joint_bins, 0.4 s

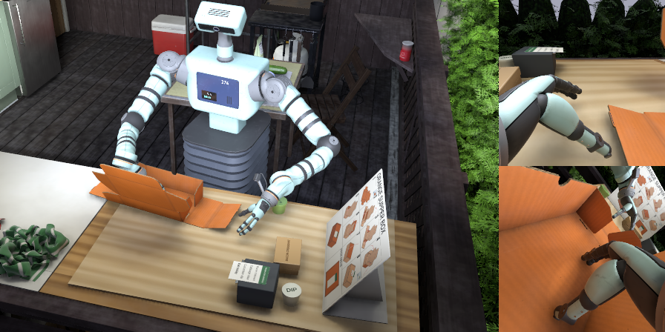R joints 59 18 -32 57 109 -99 -39, 537 -35 22, 1 3 -100, -17 98 3, 81, tips 14 -8 102, 18 88 105, 3 89 105. L joints 18 60 -23 98 63 -29 71, 543 307 47, 33 -68 -66, -93 -36 -9, 81, tips 13 11 103, 18 -89 104, 3 -90 105. Torso joints 304. Base. Camera 1875 839 1263, -77 -30 -56, -38 92 4

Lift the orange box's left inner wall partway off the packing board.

128 128 128 128 128 128 128 217 128 128 128 128 128 128 128 128 128 120 99 137 131 100 127 136 255 128 128 128 128 128 128 128 128 128 128 128 128 128
